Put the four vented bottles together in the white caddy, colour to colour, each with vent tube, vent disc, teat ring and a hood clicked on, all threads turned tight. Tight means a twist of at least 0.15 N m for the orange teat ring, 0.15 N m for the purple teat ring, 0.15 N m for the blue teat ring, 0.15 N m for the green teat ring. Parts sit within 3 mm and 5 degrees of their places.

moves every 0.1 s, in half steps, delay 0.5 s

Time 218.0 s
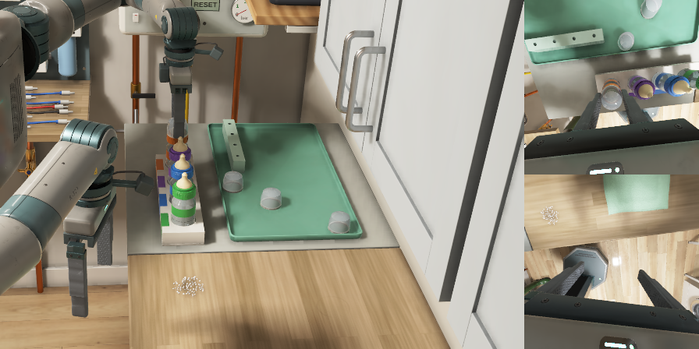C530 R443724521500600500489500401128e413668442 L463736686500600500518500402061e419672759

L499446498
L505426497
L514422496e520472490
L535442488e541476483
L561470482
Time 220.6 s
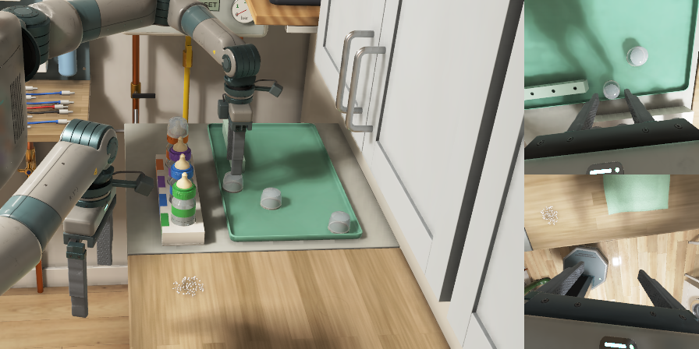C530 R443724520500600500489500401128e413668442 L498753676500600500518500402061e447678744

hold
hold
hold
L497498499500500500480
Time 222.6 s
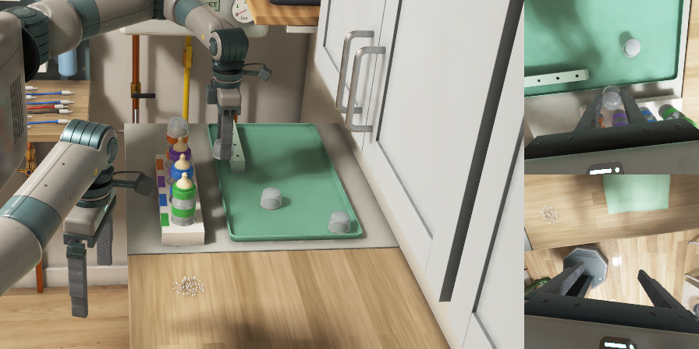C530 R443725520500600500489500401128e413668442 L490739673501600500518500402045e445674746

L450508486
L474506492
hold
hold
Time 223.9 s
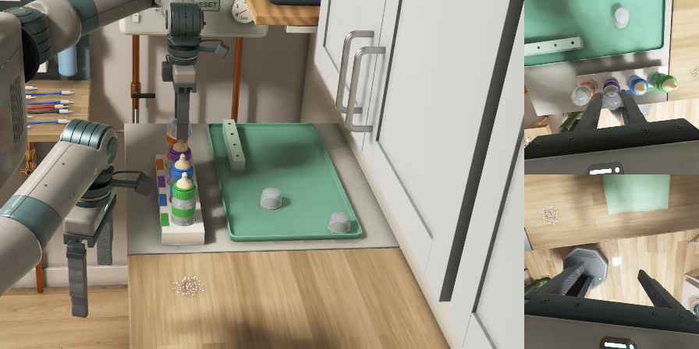C530 R443724520500600500489500401128e413668442 L467727666500600500518500402044e442667747

hold
hold
hold
hold
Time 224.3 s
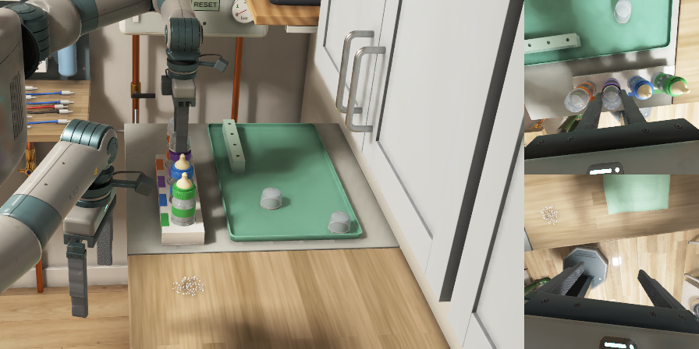C530 R443724520500600500489500401128e413667442 L466735666500600500518500402044e442670748

hold
hold
L498504501
L498498501
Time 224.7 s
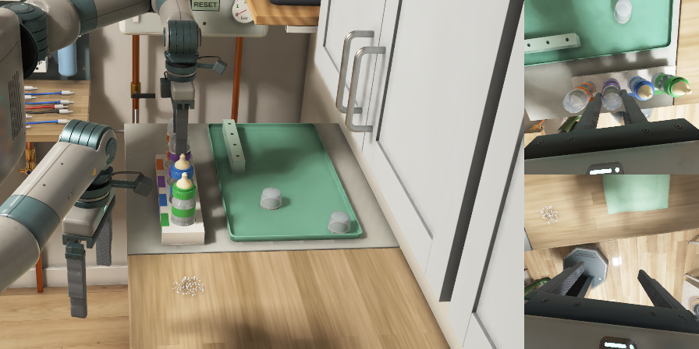C530 R443725520500600500489500401128e413667442 L466736666501600500518500402047e442670747

L498496501
hold
hold
hold
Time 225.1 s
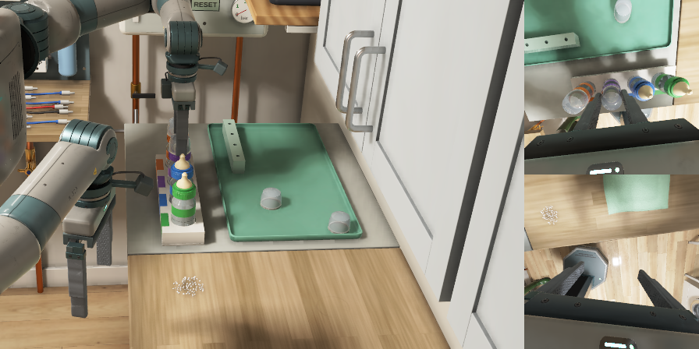C530 R443725520500600500489500401128e413667442 L466736666500600500518500402048e442671748

hold
hold
L497498499500500500513
hold
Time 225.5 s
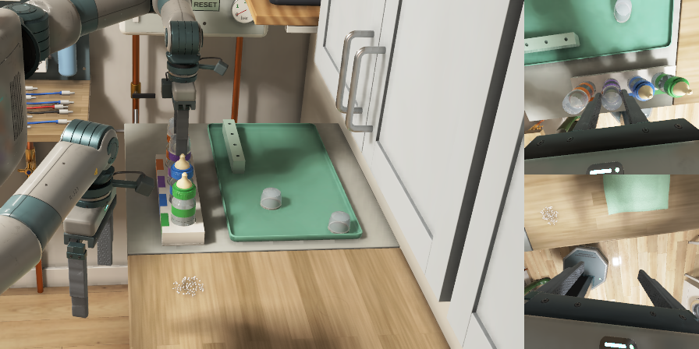C530 R443725520500600500489500401128e413667442 L466736666500600500518500402048e442671748

hold
hold
L498484501
L498460501
L503438501
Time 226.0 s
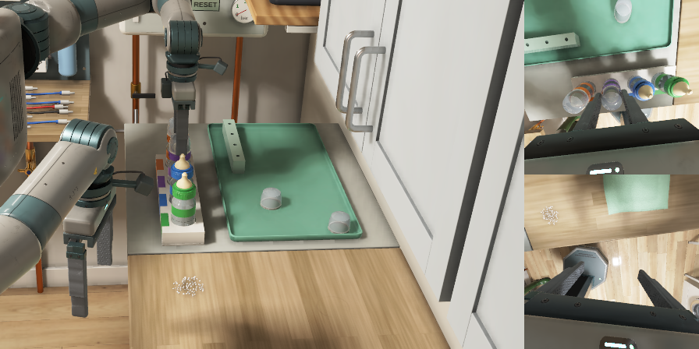C530 R443724520500600500489500401128e413667442 L466736666500600500518500402059e442671748

L509428499
L530440496
L560464492e532484476
L593494488e543494470
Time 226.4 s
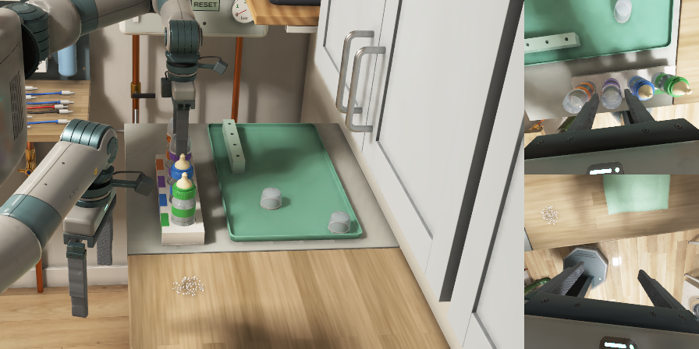C530 R443724520500600500489500401128e413667442 L466734666500600500518500402061e442670748

L616520487
L629540486
L633554485
L633562485
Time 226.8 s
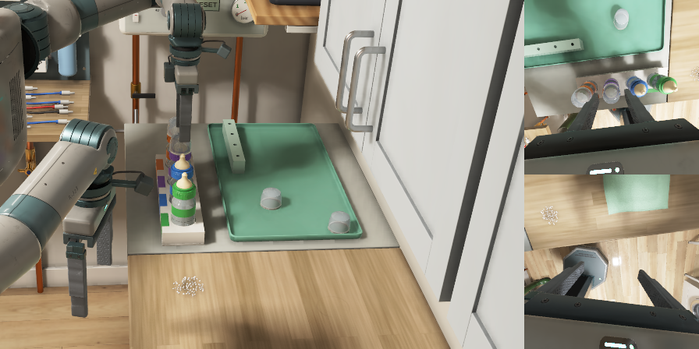C530 R443724520500600500489500401128e413667442 L469726666500600500518500402061e443667747

L632570486
L627574487e558532442
L623578487e556530441
L608576489
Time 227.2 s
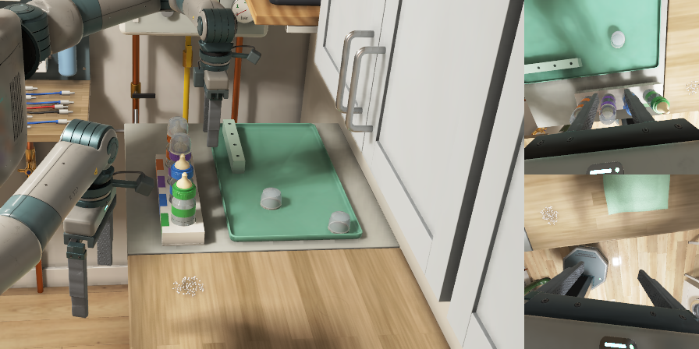C530 R443724520500600500489500401128e413667442 L486728664499600500518500402061e450667742

L586574492
L560560495
L533540497
hold
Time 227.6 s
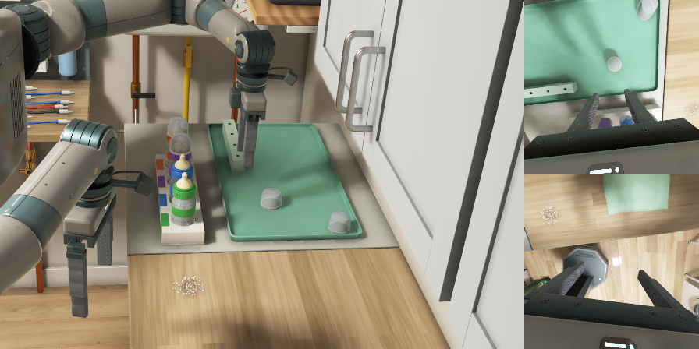C530 R443724520500600500489500401128e413667442 L506739662499600500518500402061e459672734

hold
hold
hold
L499530503
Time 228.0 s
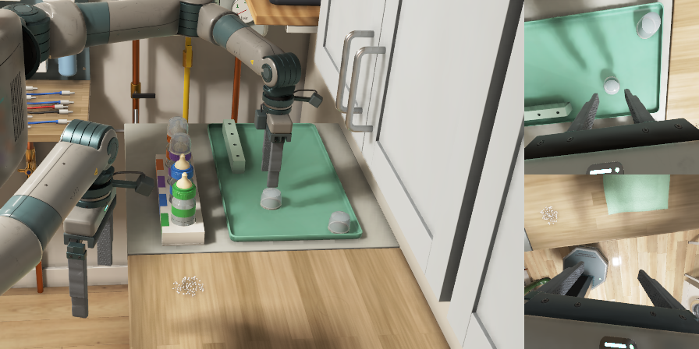C530 R443725520500600500489500401128e413667442 L519749660499600500518500402061e465676726

L499558503
L499580503
L501578502
L500556500
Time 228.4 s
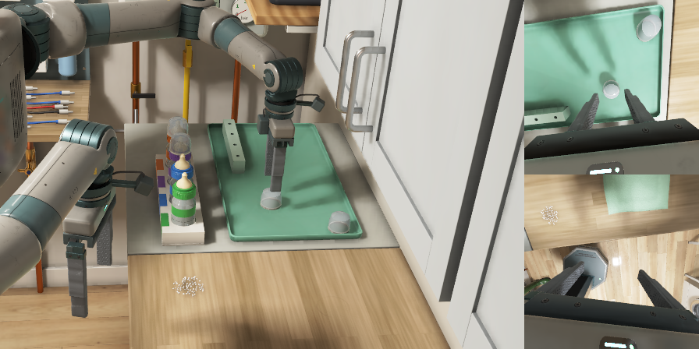C530 R443724520500600500489500401128e413667442 L521751660500600500518500402061e466677725

L500530500
hold
hold
hold
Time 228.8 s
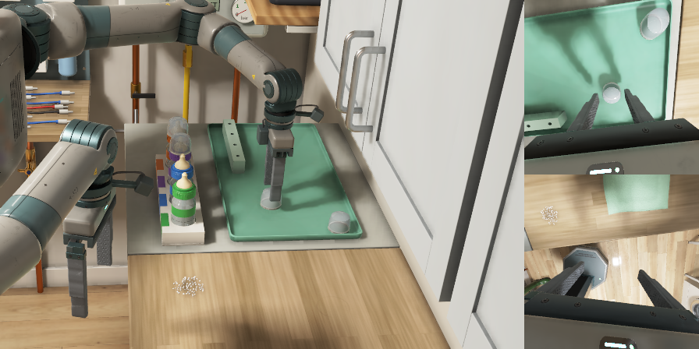C530 R443724520500600500489500401128e413667442 L521761660500600500518500402061e466682725

L498498501500500500480
hold
hold
hold
